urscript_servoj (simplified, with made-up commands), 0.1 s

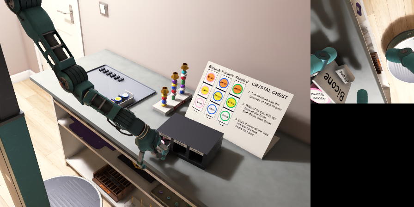R joints 83 35 47 39 -52 134, 223 -522 889, 19 3 -98, -63 77 -10, 82, tips 0 -50 152, 41 23 153, -44 26 153. Torso joints 805. Base. Camera -388 -1073 1728, 62 54 -57, 68 -74 3
servoj([1.4573, 0.6084, 0.8259, 0.6854, -0.9052, 2.3337])
rq_move(113)
set_thumb([0.000, -0.050, 0.152])
set_index([0.041, 0.023, 0.153])
set_middle([-0.044, 0.026, 0.153])
set_torso([0.805])
set_base([0.000, 0.000, 0.0000])

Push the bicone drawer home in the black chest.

servoj([1.5134, 0.5891, 0.8539, 0.7389, -1.0048, 2.2089])
rq_move(114)
set_thumb([0.000, -0.051, 0.153])
set_index([0.041, 0.024, 0.152])
set_middle([-0.045, 0.026, 0.153])
set_base([0.000, 0.000, 0.0005])
